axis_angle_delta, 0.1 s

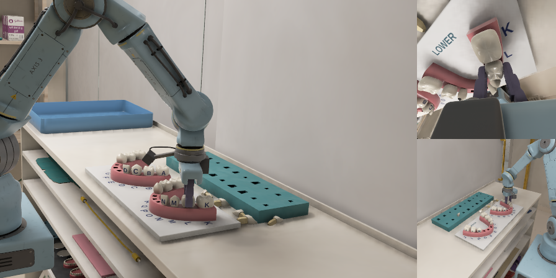R 458 -204 62, 0 0 -100, -39 -92 0, 26. Base. Camera -87 -1200 471, 50 84 -23, 87 -50 6

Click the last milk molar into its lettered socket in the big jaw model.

position: 0.1 0.0 -0.9; gripper: 0.0
base: 0.0 0.0 0.0
